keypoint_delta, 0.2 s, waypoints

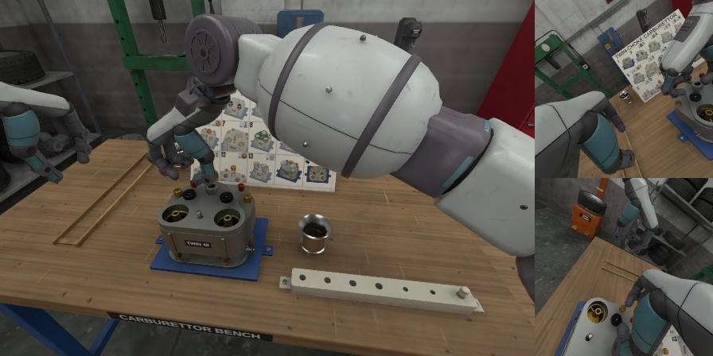R -157 284 386, 5 100 -2, -92 6 39, 22, tips 24 28 133, 25 87 135, 8 54 93. L -369 240 383, 0 100 1, -19 1 -98, 23, tips 22 -28 153, 23 -89 155, 9 -54 92. Camera 1284, -1 59 81, 100 1 0

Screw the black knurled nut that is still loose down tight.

R500507498496500505503500497t500501500i501498499m500500500 L500500500501500505499500496t500500500i500500500m500500500
